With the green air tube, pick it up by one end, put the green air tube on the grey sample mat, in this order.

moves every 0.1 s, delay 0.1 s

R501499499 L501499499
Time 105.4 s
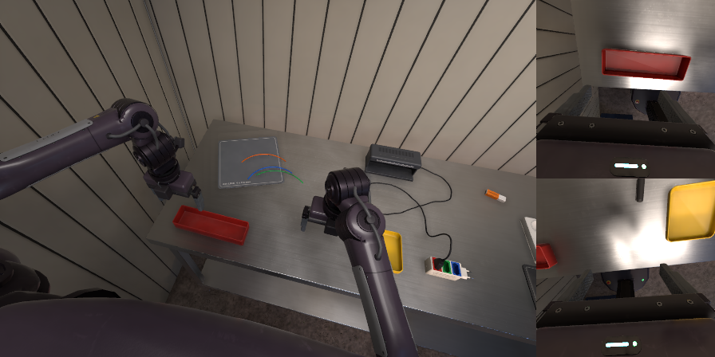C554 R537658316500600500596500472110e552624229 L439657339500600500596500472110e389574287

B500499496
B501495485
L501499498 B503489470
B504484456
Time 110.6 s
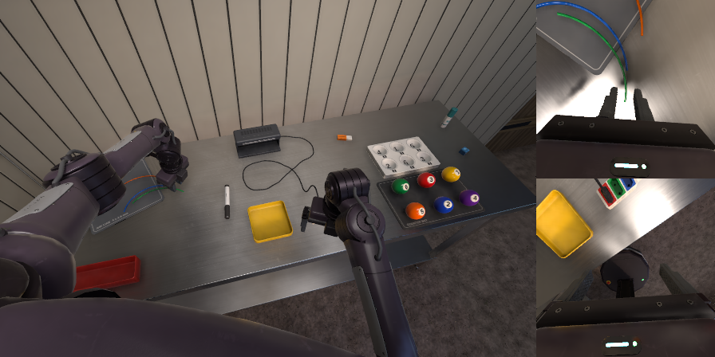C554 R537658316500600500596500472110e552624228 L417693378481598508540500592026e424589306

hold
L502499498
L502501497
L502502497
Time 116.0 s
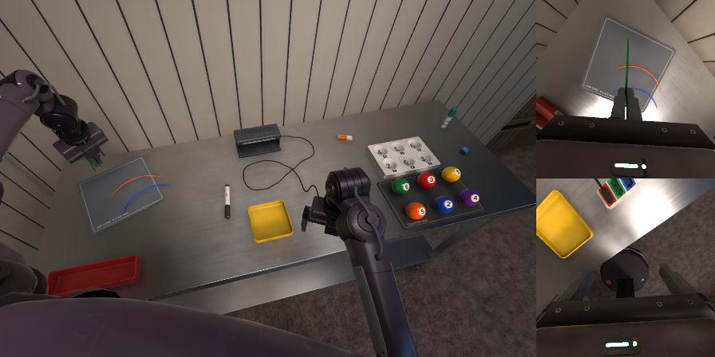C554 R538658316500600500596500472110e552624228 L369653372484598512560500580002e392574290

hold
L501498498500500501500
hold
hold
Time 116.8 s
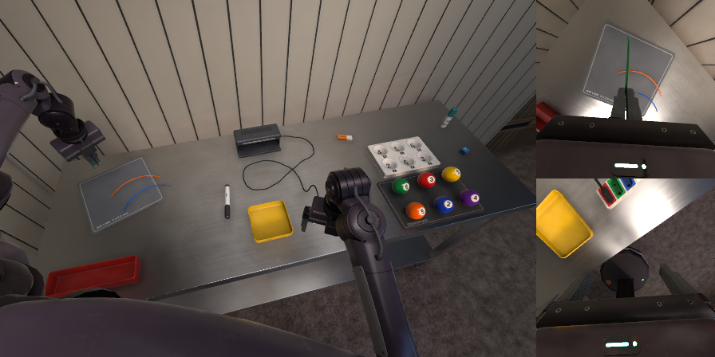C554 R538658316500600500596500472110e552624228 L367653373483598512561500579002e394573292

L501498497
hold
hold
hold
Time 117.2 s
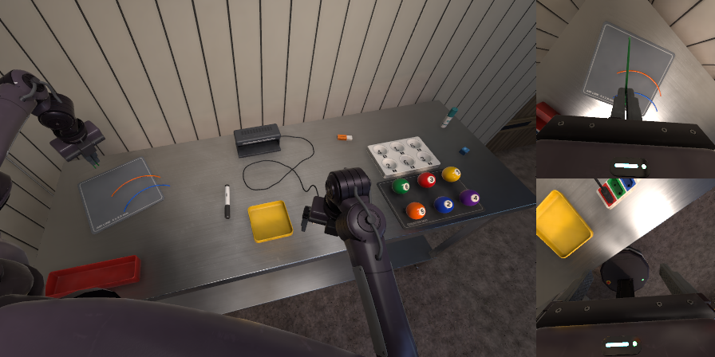C554 R538658316500600500596500472110e552624228 L367653373483598512561500579002e393573292

hold
hold
hold
hold
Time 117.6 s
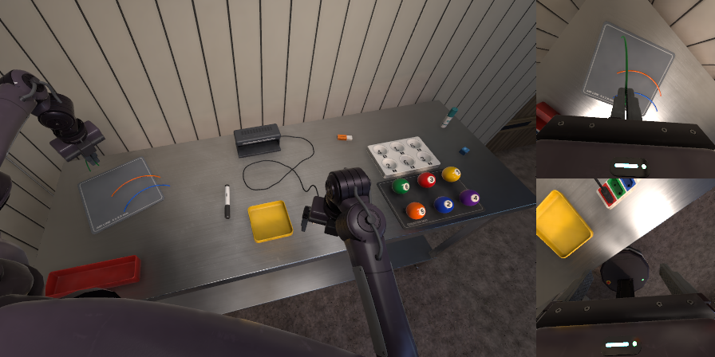C554 R538658316500600500596500472110e552624228 L366653373483598512561500579002e393573292

hold
L501500498
L501509498
L501519497
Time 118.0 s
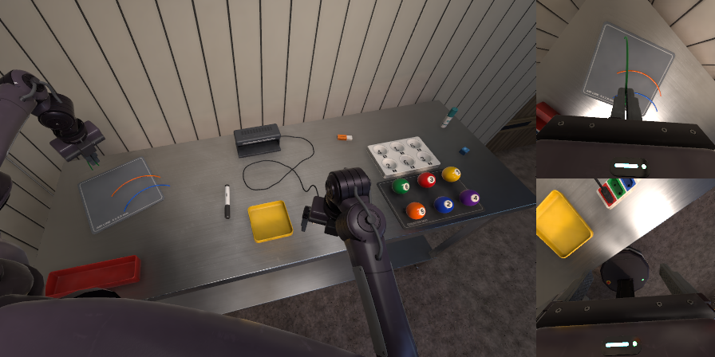C554 R538658316500600500596500472110e552624228 L366654373483598512561500579002e394573292

L500529495500498500500
L498534491501496500500
L495532481501492500500
L491527472500488500500
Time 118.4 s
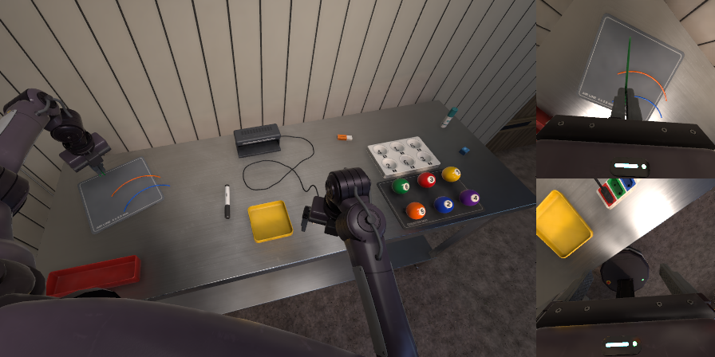C554 R538658316500600500596500472110e552624228 L366666372483598512558500581002e396578293

L492526469501488500500
L494529470501491500500
L497532475500494500500
L499533480500495500500
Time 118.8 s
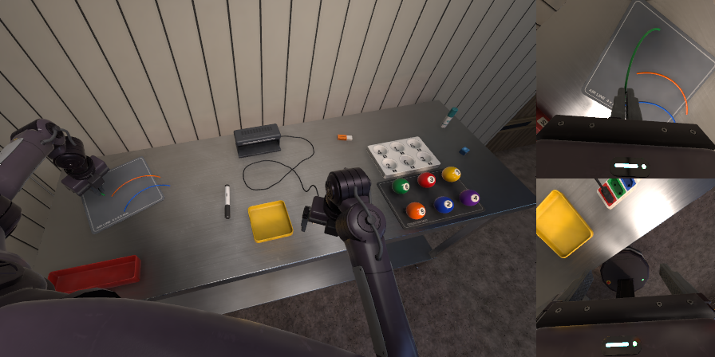C554 R538658316500600500596500472110e552624228 L362679360481598509544500590002e393583286

L501531484500496500500
L501525488
L501518491
L501512494
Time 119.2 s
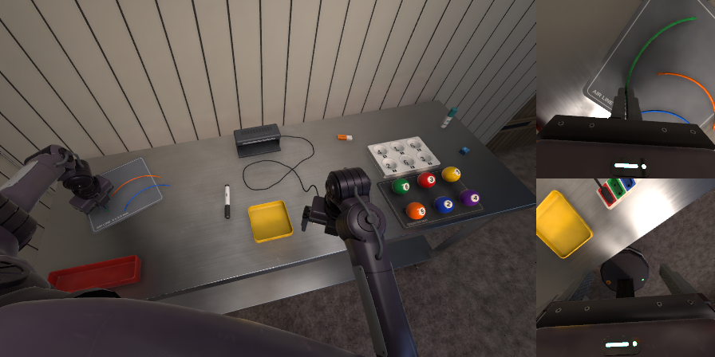C554 R538658316500600500596500472110e552624228 L361694353481598508539500592002e396589285

L501505496
hold
L501498498
hold
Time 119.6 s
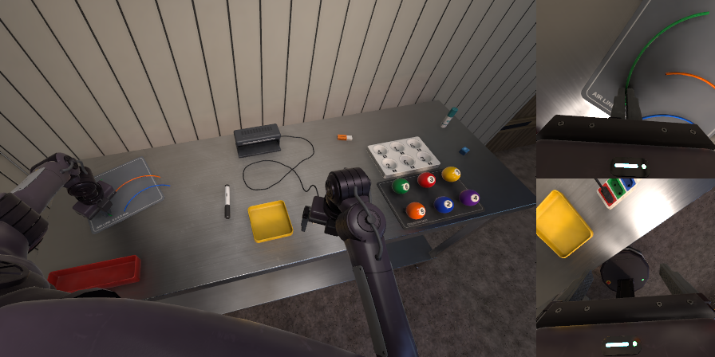C554 R538658316500600500596500472110e552624228 L361697352481598508539500592002e398590286

L501498498500499501518
hold
L502498498500500500500
hold
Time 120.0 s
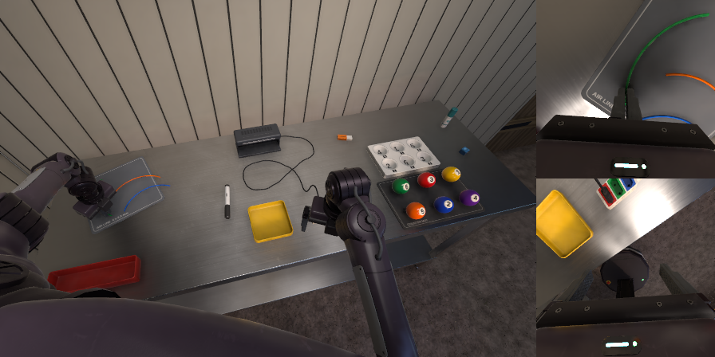C554 R538658316500600500596500472110e552624228 L361697352480598508539500592002e398590286

hold
hold
L501497498
L501492498
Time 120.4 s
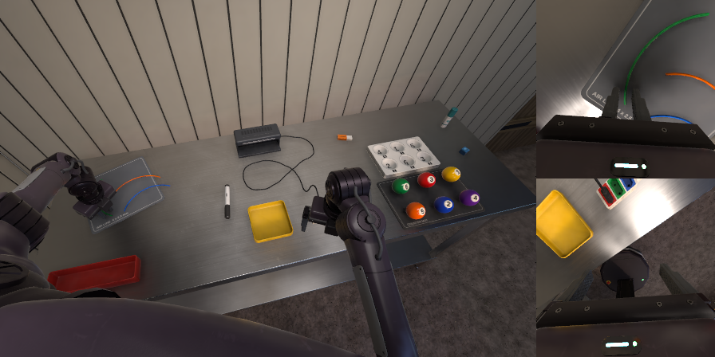C554 R538658316500600500596500472110e552624228 L361697352481598508539500592020e399590286

L501485498500500500525
L501475497
L501465497500500500540
L501458498500500500540e480477490
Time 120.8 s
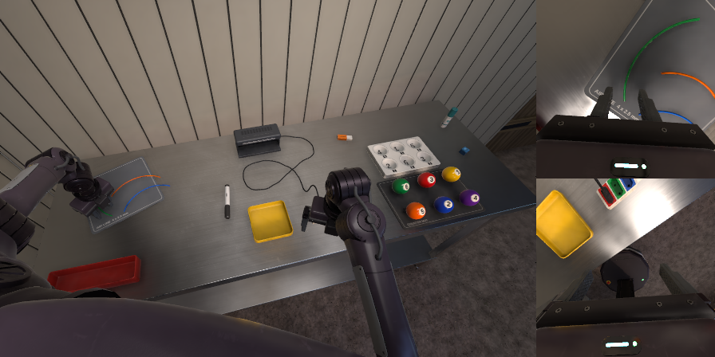C554 R538658316500600500596500472110e552624228 L361692352481598508539500592045e394588283

L501456498500500500540
L501461498500500500536
L501470498
L501483498
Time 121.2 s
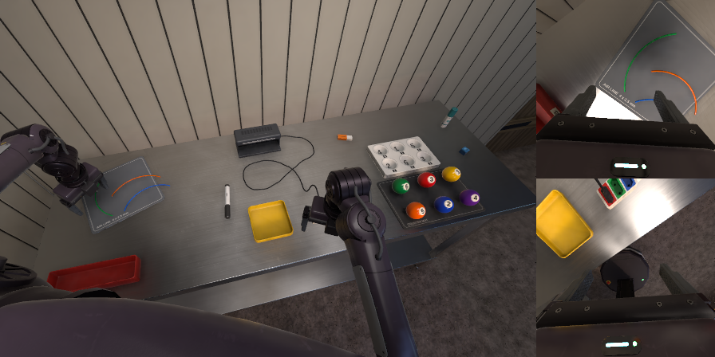C554 R538658316500600500596500472110e552624229 L361674353480598508539500592102e385577278

hold
hold
hold
hold
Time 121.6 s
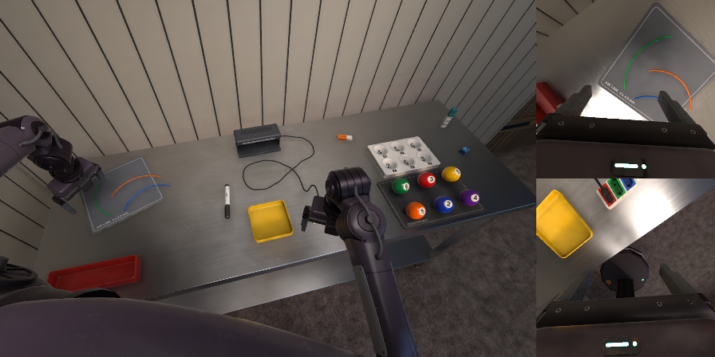C554 R538658316500600500596500472110e552624229 L361670352480598508539500592109e384575277

L501498498
L501497497
L501497496
hold
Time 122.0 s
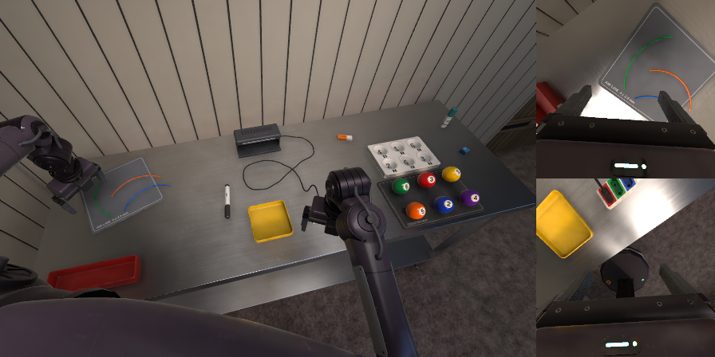C554 R538658316500600500596500472110e552624229 L362669352480598508539500592109e384575277

L501498498
hold
hold
hold
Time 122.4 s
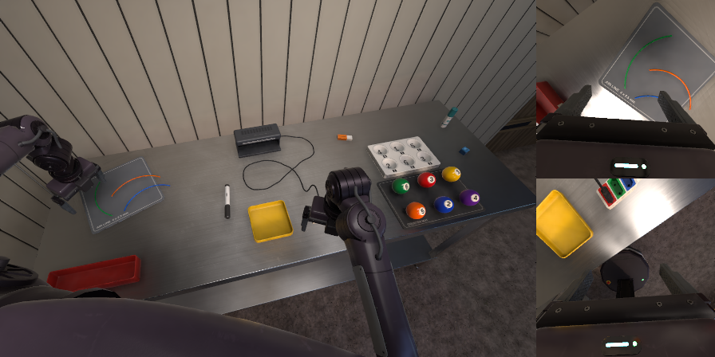C554 R538658316500600500596500472110e552624229 L362669352480598508539500592109e384575277

hold
hold
hold
hold
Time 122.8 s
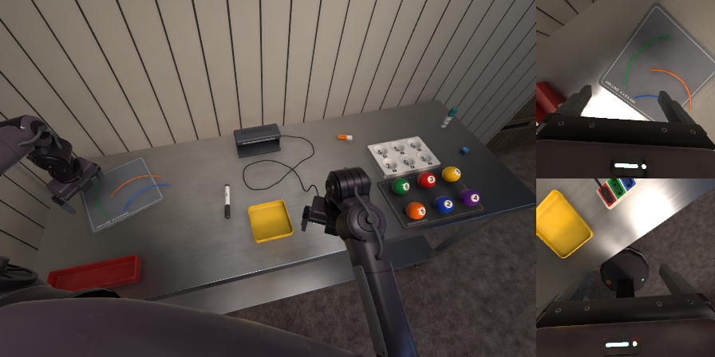C554 R538658316500600500596500472110e552624229 L362669352481598508539500592109e384575277

done
